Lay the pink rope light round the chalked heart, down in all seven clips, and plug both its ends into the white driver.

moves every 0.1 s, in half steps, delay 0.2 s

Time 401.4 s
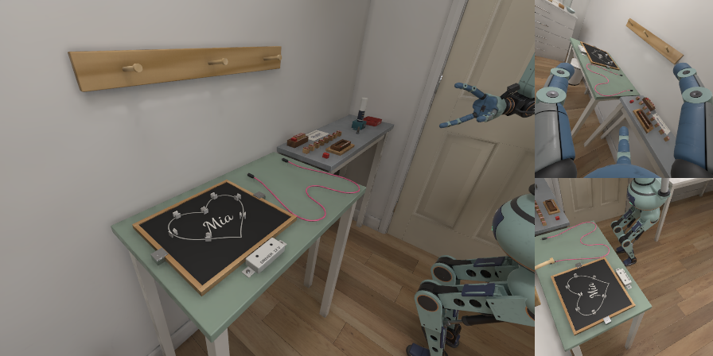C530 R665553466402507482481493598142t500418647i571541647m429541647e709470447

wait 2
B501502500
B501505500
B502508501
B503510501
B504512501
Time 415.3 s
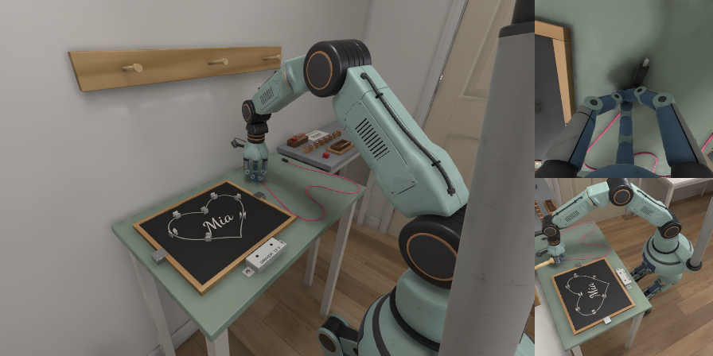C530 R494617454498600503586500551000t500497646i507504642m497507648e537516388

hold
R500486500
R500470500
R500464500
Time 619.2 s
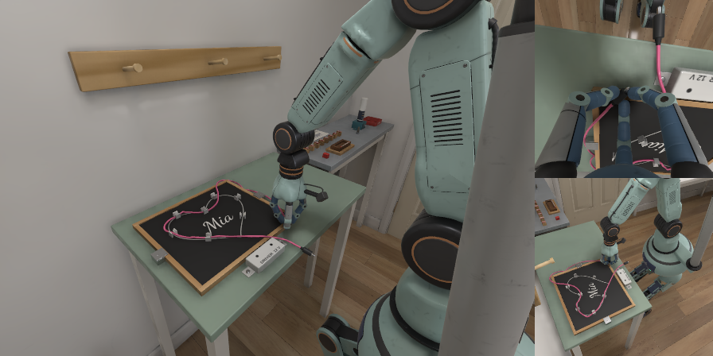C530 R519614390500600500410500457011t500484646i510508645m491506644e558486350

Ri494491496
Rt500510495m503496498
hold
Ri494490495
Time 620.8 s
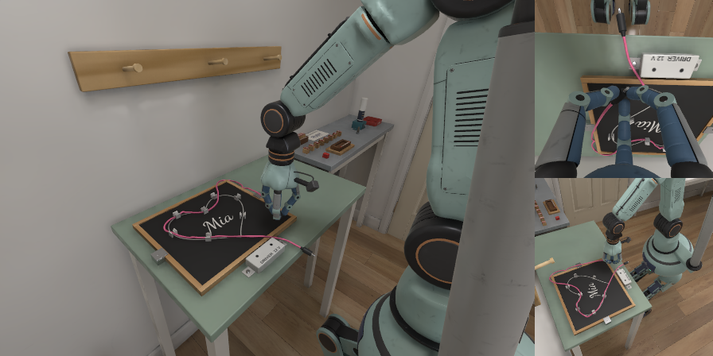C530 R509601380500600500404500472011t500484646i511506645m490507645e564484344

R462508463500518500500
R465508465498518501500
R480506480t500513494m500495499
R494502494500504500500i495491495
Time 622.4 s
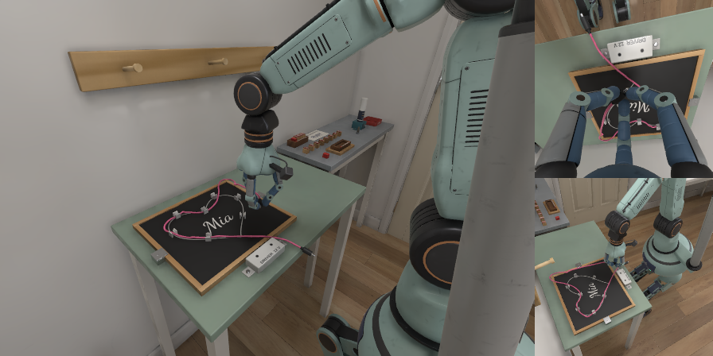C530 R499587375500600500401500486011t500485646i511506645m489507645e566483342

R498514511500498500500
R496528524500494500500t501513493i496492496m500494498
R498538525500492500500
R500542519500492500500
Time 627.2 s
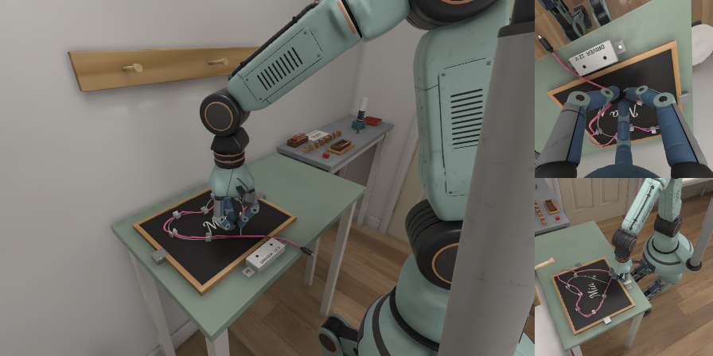C530 R485597359500600501401500512010t500484646i510506645m489506645e555486345

R480536470500510500500t500511495i497492497m500495499
R480534470500510500500
R479532471500512500500t500513493
R480532473500510500500m501495498
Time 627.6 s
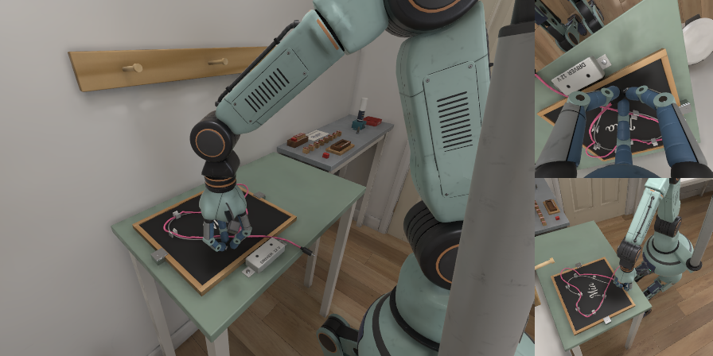C530 R481604354500600500402500519011t500484646i510506645m489506645e548488345

R487522480498508501500
R495510492
R499502498501500502500
R500500500
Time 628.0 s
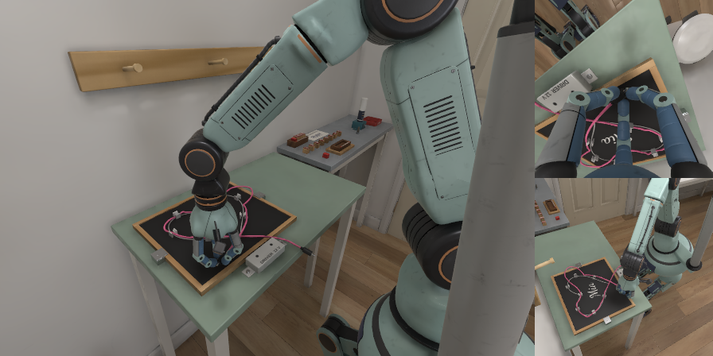C530 R478609349500600500403500525011t500485646i510506645m489506645e543490345

hold
hold
R494506494500502500500
R487514484500506500500
R482518480500508500500
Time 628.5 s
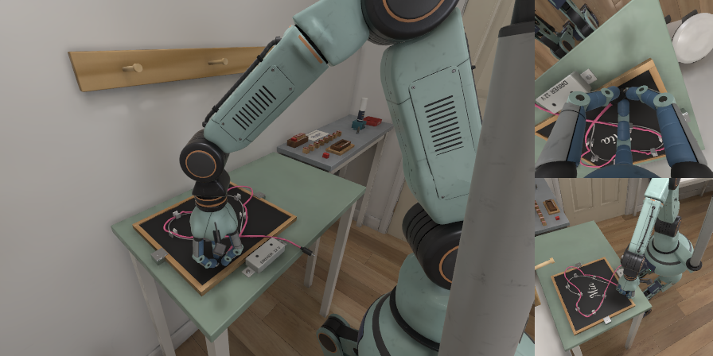C530 R477609349500600500403500525011t500485646i510506645m489506645e542491345

R482518480500508500500
R486518483500506500500
R490516488500504500500
R493510493
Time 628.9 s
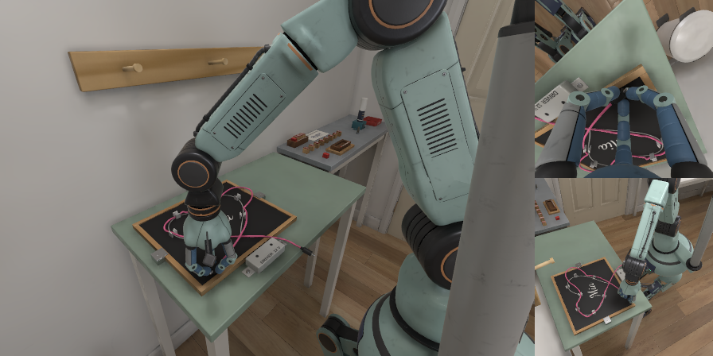C530 R474612345500600500405500530011t500485646i510506645m489506645e537493344

R498504497498502501500
Ri496491496m501494498
R500500500500500500500t500514493i494490495m503493497
Rt500513494i496492496m501494499
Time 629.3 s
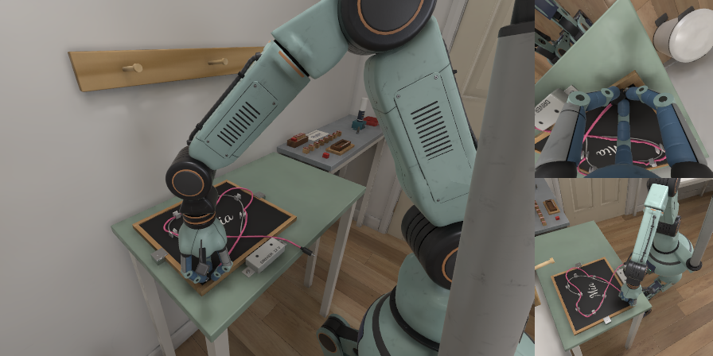C530 R473614344500600500405500532011t500485646i510506645m489506645e536494344

Rt500511495i496494497m501496499
Rt500505498i499496499m500498500
Rt500499500i501500500m500500499
Rt500497500i503501500m498501500
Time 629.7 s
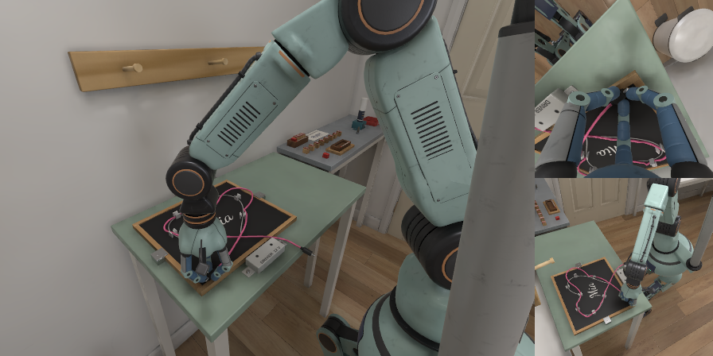C530 R473614344500600500405500531011t500485646i510507645m489507645e536494344

Rt500496500i504502500m496502500
Rm496502500
Rt500498500
Ri503501500m497501500
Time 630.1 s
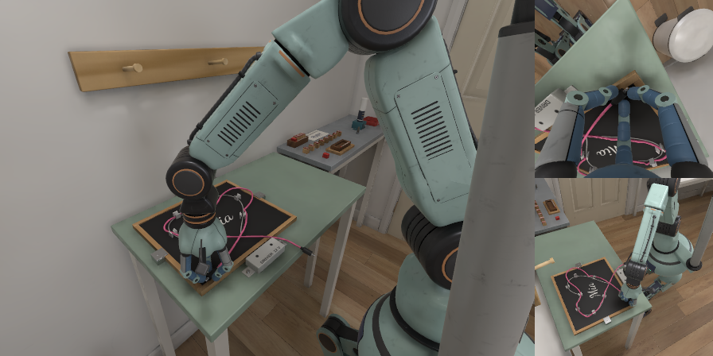C530 R473614344500600500405500531017t500481646i513508645m487508645e536494344

Rt500499500i504502500m497501501
Ri504502501m497501501
R500498500t500499500m498501501
Rm498501501
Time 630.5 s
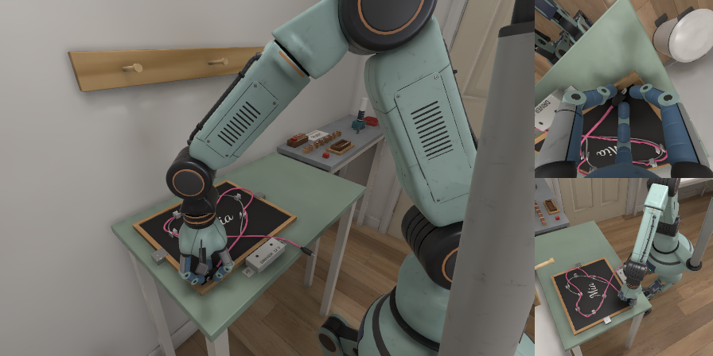C530 R473614344500600500405500531024t500479646i517510646m483510646e536494344

R500498500
R500492500
R500482500
R500470500
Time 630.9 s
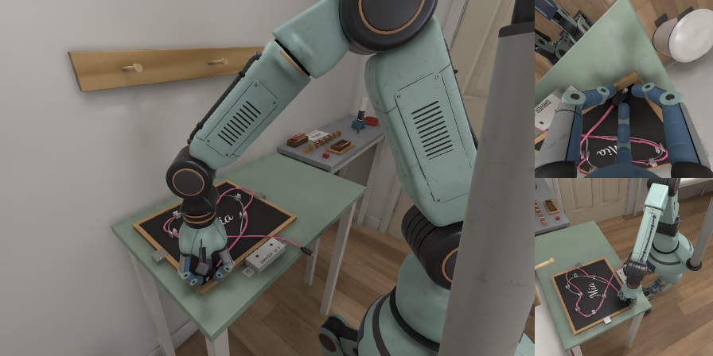C530 R473614344500600500405500531027t500479646i518511646m481510646e537493344

R500462500
R499466527501502504500
R499478565502506511500
R499484587503510515500
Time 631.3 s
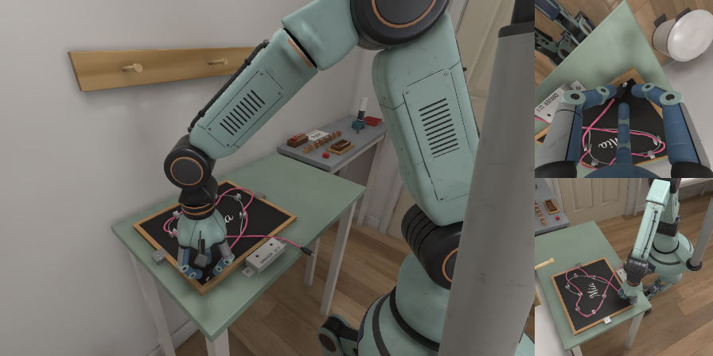C530 R473606346498600500405498532027t500479646i518511646m481511647e541491344

R500486591505510516500
R498486589508510516500
R498488589508508516500
R498488589509508513500
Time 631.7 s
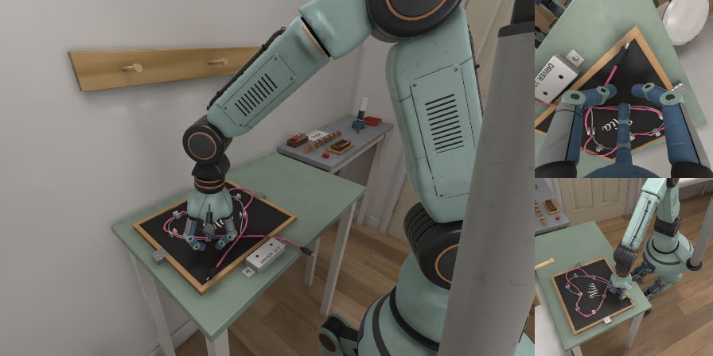C530 R472603365487599504409486538027t500479646i518511647m481511647e547489347

R498490589510508512500
R497496590509508506500
R497502590503510498500
R495506591499510491500
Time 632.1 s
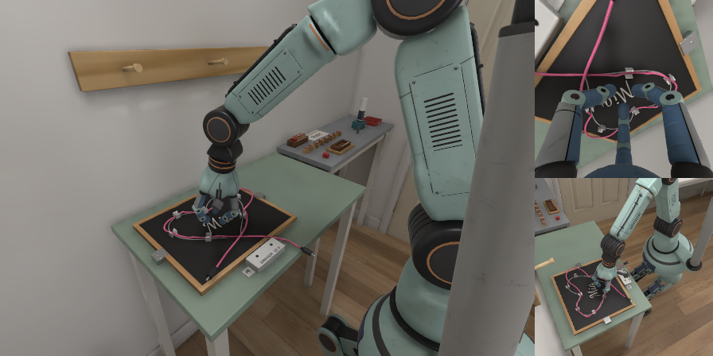C530 R472601382479597510412477542027t500479646i518511646m481511647e548489350

R495510591496510486500
R496514593495510484500
R497516590493510486500
R497516590491510487500
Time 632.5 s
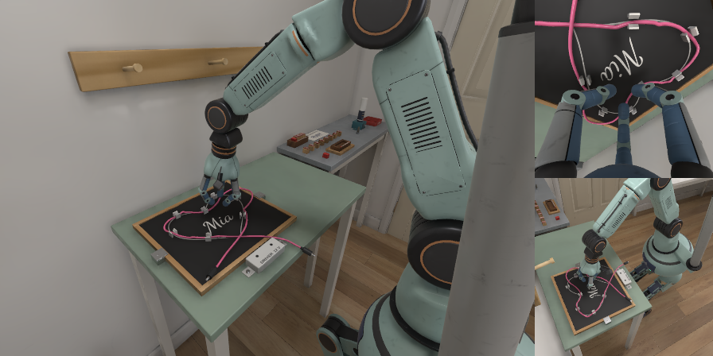C530 R471602405489599509414486549027t500479646i518511647m481511647e539496360

R496514589491510489500
R496518574492508491500
R499526558493504493500
R500522536497502495500
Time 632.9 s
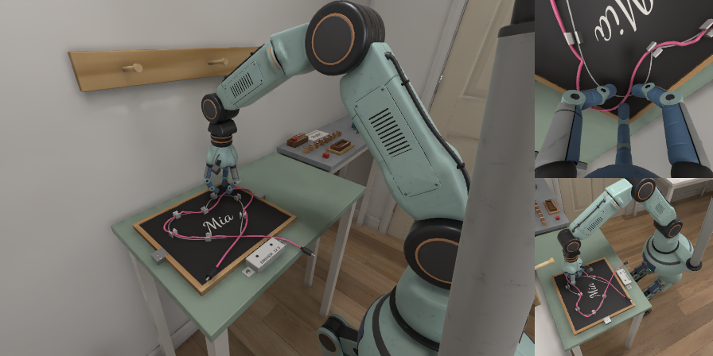C530 R470605421497600502417496555027t500479646i518511647m481511647e531507372

hold
R500502500
R499500498
hold
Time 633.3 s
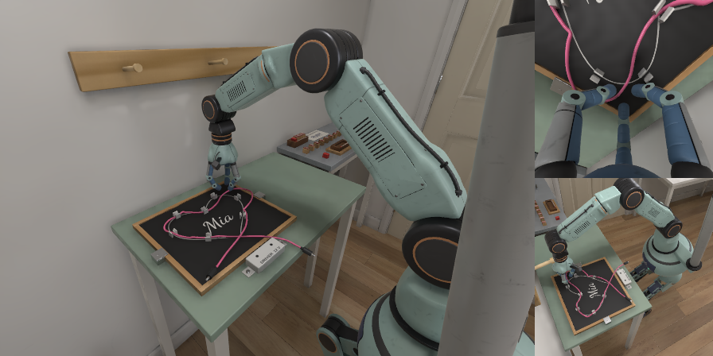C530 R470608428500600500418500557027t500479646i518511647m481511647e529512375

hold
R497500492498470501500i499499499m502499499
R496500486498438501500t500504498i494496497m507496497
R494500483500428500500t500502499i496498498m504498498
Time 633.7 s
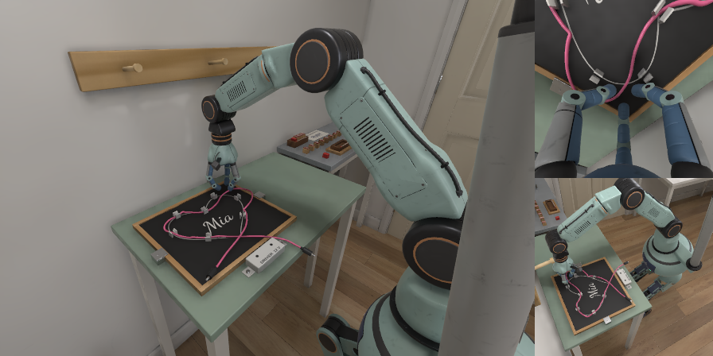C530 R470608427500600500413500549027t500479646i518511646m481510646e529512375

R494502483500426500500t500508497i490494496m510495496
R495502484498426501500t500512495i486492492m514492492
R495500484498426501500t500512495i486491492m514492492
R494500483500426500500t500493504i509505505m491505505
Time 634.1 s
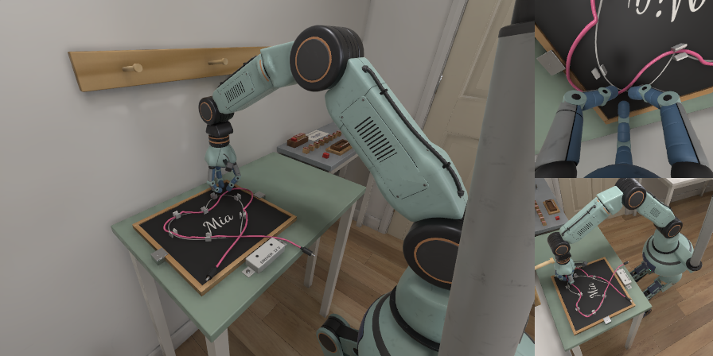C530 R469609424500600500400500496007t500486643i509505642m491505642e528511373

R494502483500428500500t500489505
R494502483498426501500
R495500484498426501500m495503502
R495500484500426500500i502501500
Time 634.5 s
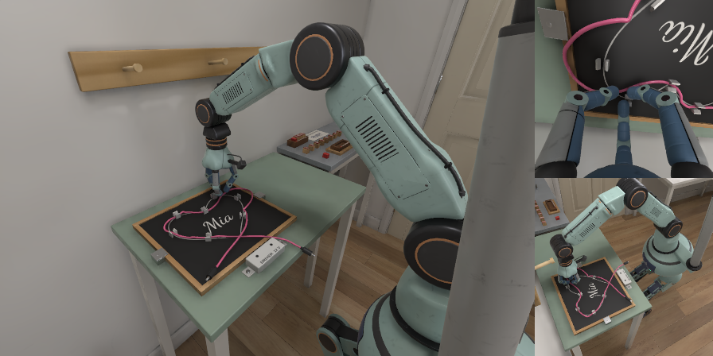C530 R467609420500600500417500445021t500480646i516509646m484509646e528510372

R494500483500428500500
R494502483498428501500
R495502484498426501500
R495502484498428501500
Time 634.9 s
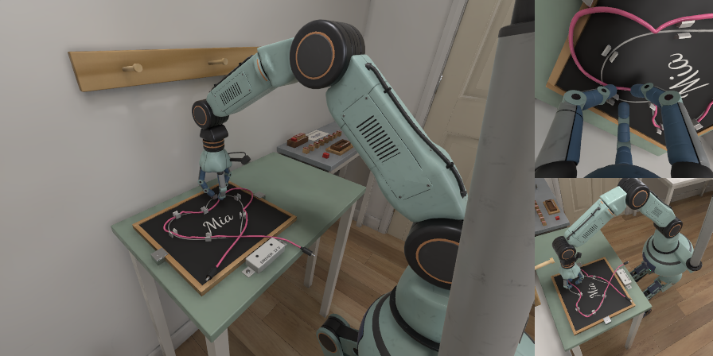C530 R466609416500600500465500406025t500479646i518510646m483510647e528509370

R495500484500432500500
R495500489500456500500
hold
hold
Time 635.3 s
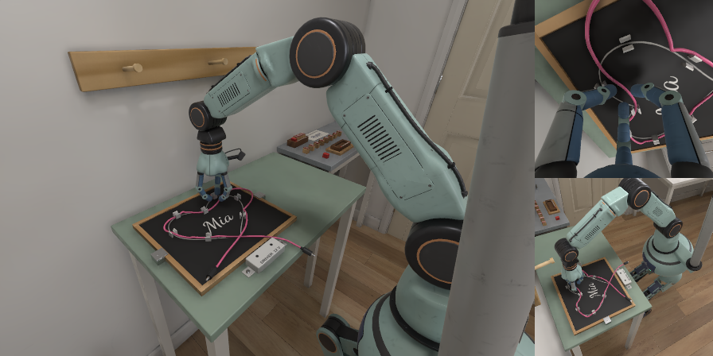C530 R465609413500600500504500400025t500479646i518510646m483510647e527508369

hold
R502510499500500500500
R503522498500498500500
R503524498
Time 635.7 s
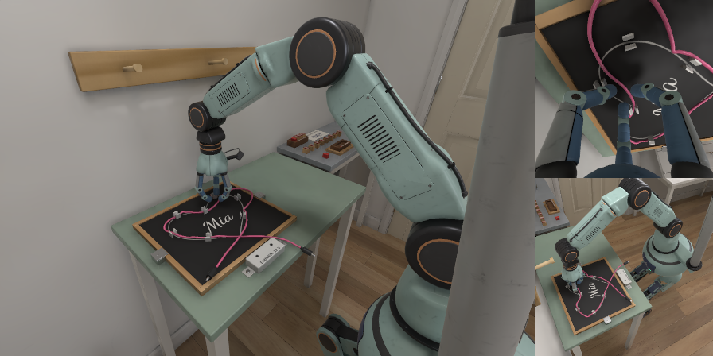C530 R465610413500600500504500400025t500479646i518510646m483510647e527509369

R503518498
R502512499
R500510500
hold
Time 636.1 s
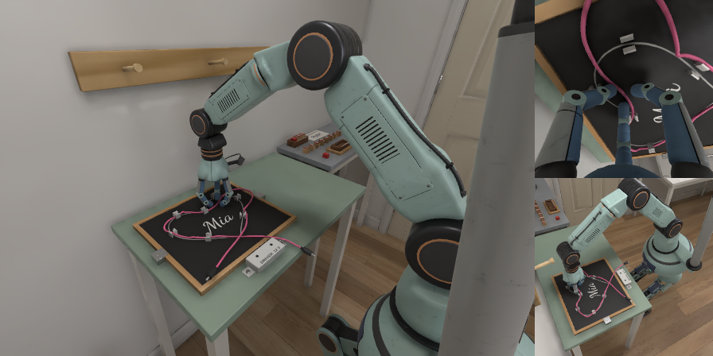C530 R466614413500600500505500400024t500480646i518510646m483510647e527510370

hold
R500506500t500504500i496498500m504498500
R500508500
Ri496498500
Rt500504500i496498500m504497500
